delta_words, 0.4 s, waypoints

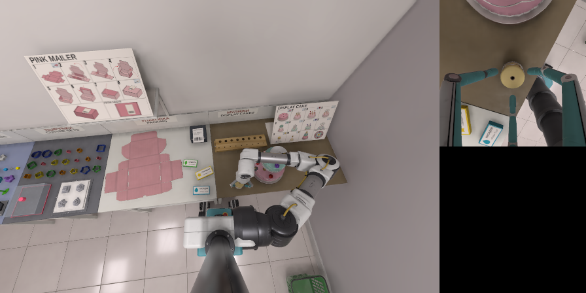R 127 1040 226, 1 100 0, -4 0 -100, 70, tips 0 -41 199, 36 20 199, -36 21 199. Base. Camera 1109, 0 91 42, 100 0 0

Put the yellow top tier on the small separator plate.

R down 31 tipleft 1 open 1t500500500i500500500m500500500
